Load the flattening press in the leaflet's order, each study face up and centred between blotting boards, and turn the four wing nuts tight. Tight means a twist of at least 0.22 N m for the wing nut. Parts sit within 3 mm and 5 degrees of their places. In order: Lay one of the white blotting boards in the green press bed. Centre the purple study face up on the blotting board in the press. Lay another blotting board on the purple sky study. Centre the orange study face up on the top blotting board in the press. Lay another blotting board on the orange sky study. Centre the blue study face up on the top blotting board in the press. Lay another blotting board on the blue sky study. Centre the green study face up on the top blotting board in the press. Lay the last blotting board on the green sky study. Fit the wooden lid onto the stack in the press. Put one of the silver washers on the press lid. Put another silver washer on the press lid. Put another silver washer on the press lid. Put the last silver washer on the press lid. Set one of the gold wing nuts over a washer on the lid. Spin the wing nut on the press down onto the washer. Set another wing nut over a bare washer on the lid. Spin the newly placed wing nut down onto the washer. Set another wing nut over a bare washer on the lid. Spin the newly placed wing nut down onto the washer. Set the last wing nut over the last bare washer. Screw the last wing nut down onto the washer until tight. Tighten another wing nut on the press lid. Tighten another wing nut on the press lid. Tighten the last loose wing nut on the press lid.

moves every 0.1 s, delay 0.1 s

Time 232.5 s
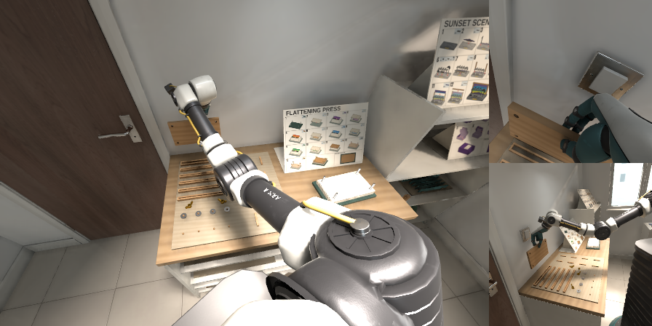C547 R453615419474597496484500599006t514536624i523556626m504557625r490541557l478541552e500594327 E460546

hold
hold
B498499498
B492495491
B483489482
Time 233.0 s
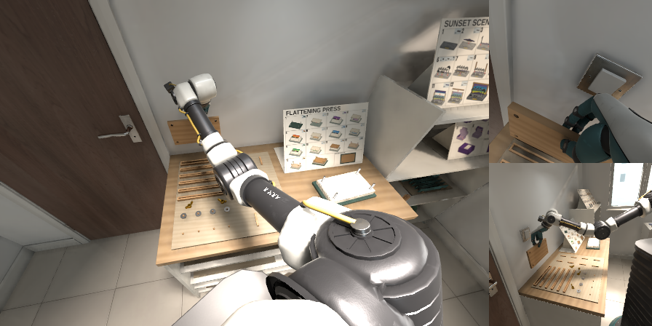C547 R453614419475597496484500599006t514536624i523556626m504557625r490543556l478542551e501593327 E460546

R504496497 B474484473
B466480465
B460477459
B457475457
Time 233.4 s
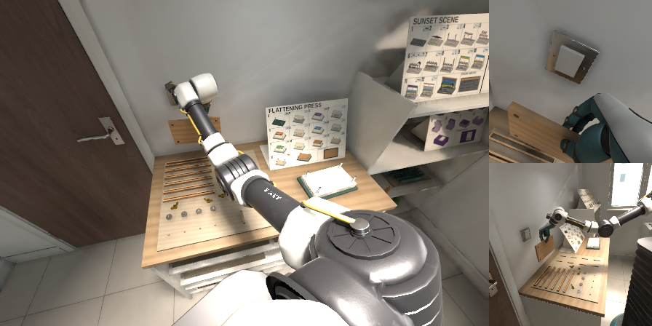C547 R455614418475597496484500599006t514536624i523556626m504557625r490543556l478542551e506594325 E460546

B457475456
B459476457
B464479462
B469482468
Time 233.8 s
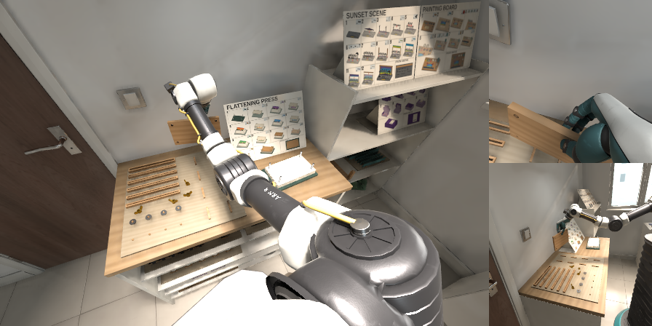C547 R453614419474597496484500599006t514536624i523556626m504557625r490543556l478542551e499594327 E460546

B477486476
B486491485
hold
hold
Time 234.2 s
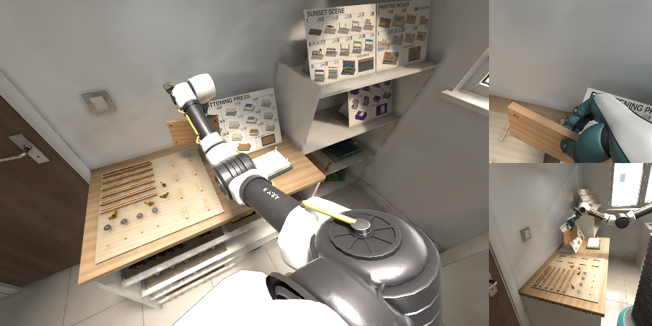C547 R452614419474597496484500599006t514536624i523556626m504557625r490543556l478542551e499593327 E460546

hold
hold
hold
hold
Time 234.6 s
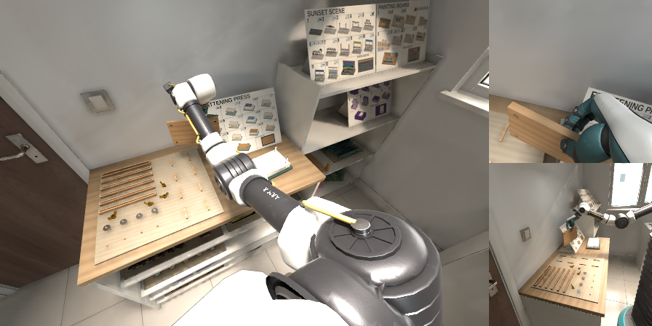C547 R453614419475597495484500599006t514536624i523556626m504557625r490543556l478542551e501593327 E460546

hold
hold
hold
hold
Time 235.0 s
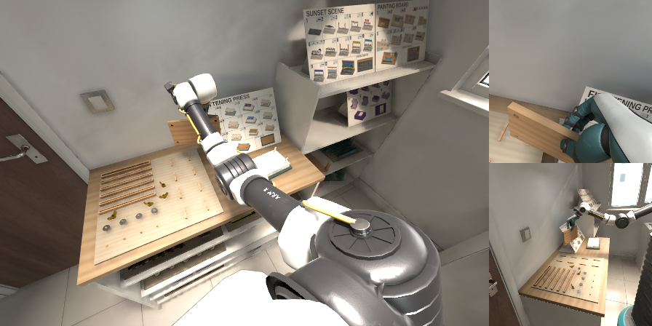C547 R453614419474597496484500599006t514536624i523556626m504557625r490543556l478542551e500594327 E460546

R508499495497497500500
R520502492494493499500t503529487i497483493m501486492
R536506490489488498500
R548508488485483497500
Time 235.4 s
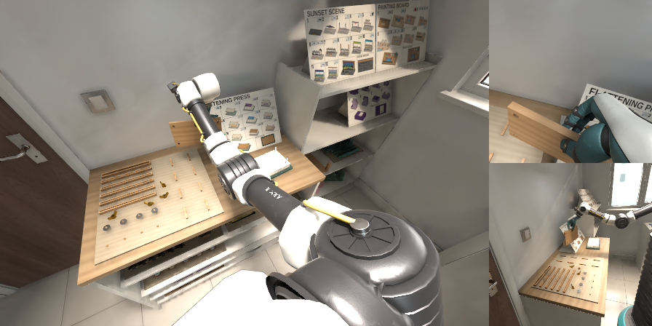C547 R457615418475596491479504598006t514536624i524556626m505557625r490543556l478542551e503594328 E460546

R557509489483478495500
R560510490484475493500
R560510490485473491500
R560511489487471489500
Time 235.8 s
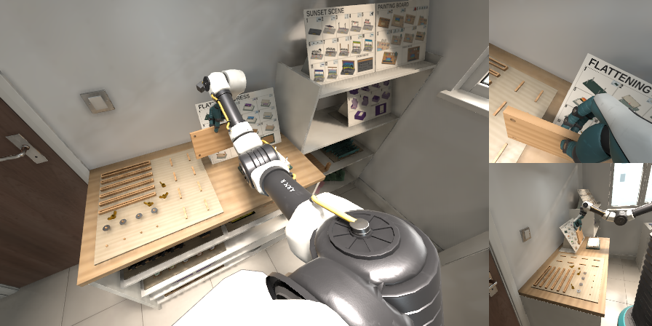C547 R478620413488593465454527585006t514535624i525555625m506557625r490543556l478542551e516591335 E460546

R557511486489468488500
R555512483491463487500
R550511482493459486500
R544510483495457486500
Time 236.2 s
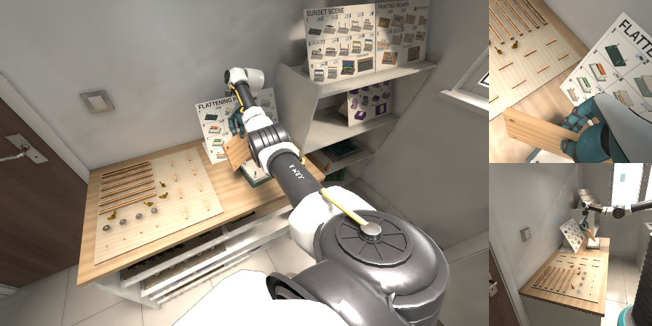C547 R503626408523585452429548551006t514535624i525555625m506557625r490543556l478542551e520578341 E460546

R539509487498454485500
R534509491501454485500t505530487
R531510494504454484500
R529510496505456483500
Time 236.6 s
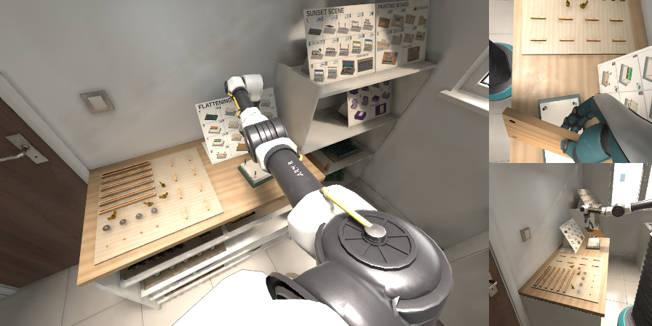C547 R522630405562575477423564501006t513535624i525555625m506557625r490543556l478542551e518579340 E460546

R525510495507459484500
R522510493509462485500
R521510490511465486500
R521509488512466486500
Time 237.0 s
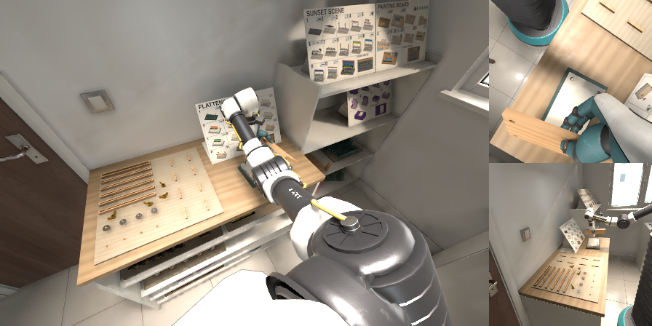C547 R533635405577559526449580469006t513535624i525555625m506557625r490543556l478542551e525603330 E460546

R520507486514467487500t506530486
R518506486516466488500
R516506486517465489500
R511506488518463491500
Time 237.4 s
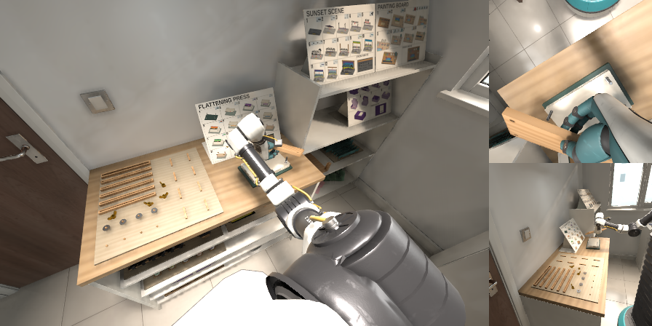C547 R540638402562536570481593469006t514535624i525555625m506557625r490543556l478542551e545621312 E460546

R506507491519461493500
R499510492517461496500
R494514493513462500500
R492517493509466502500
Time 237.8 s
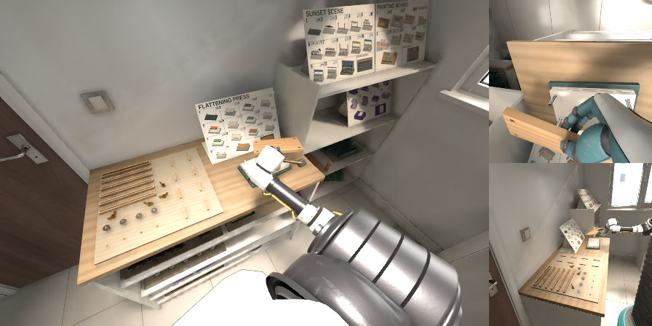C547 R541641400518510598502599489006t514535624i525555625m506557625r490543556l478542551e574621294 E460546

R492519493506471504500
R493519495503480503500t507530486m499486493
R496517497501489502500
R498514500
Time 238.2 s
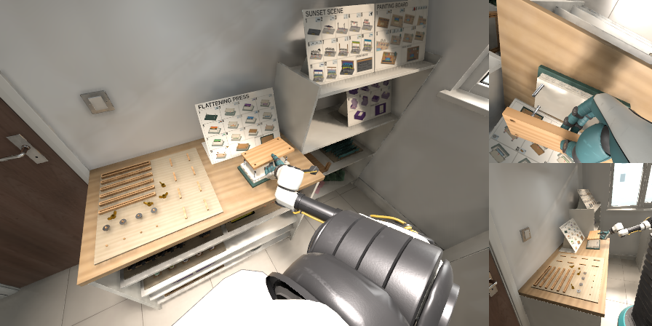C547 R536648397477501597501600499006t514535624i525555625m506557625r490543556l478542551e591610289 E460546

R499510500
R499504500
hold
R500499500
